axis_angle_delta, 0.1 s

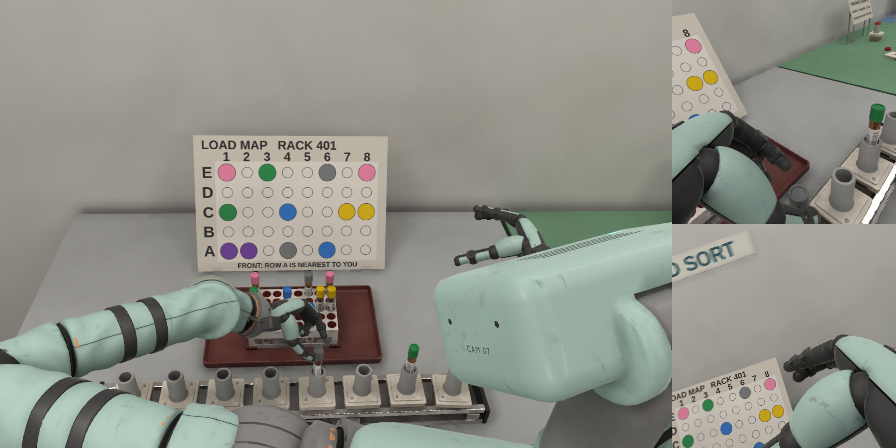R 412 46 392, 30 88 -37, 95 -26 16, 81, tips 13 -10 103, 18 89 104, 3 90 105. L 355 250 175, -12 -60 -79, -98 21 -1, 22, tips 12 -15 105, 12 -64 106, 5 -36 62. Camera -219 153 883, 78 10 -62, 17 -98 5

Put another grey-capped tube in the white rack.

left position: 0.0 0.0 -0.1; rotation: 0.06 0.95 -0.31 0.2; gripper: 2.3; thumb: 0.0 0.0 0.0; index: 0.0 0.0 0.0; middle: 0.0 0.0 0.0
